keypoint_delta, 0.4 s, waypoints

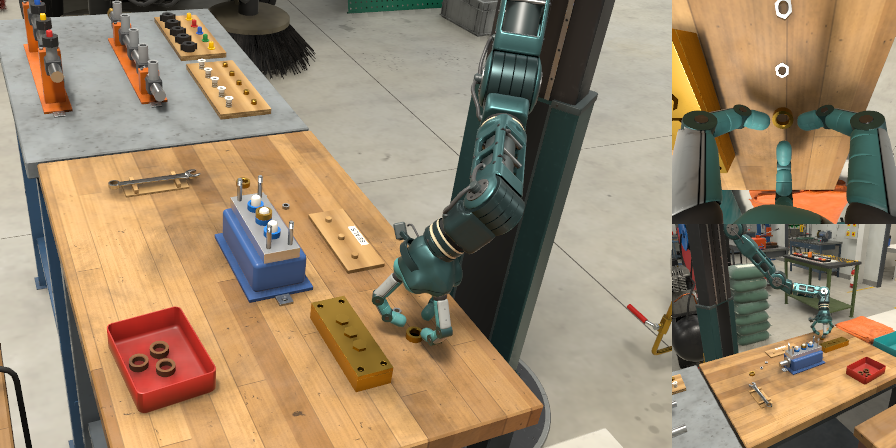R 194 786 917, 0 100 0, 99 0 -11, 35, tips 0 -26 137, 22 13 136, -22 13 136. Base. Camera 807, 5 55 83, 100 -9 0

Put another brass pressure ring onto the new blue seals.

R498523500495499499504499498i500500500m500500500 B500500500
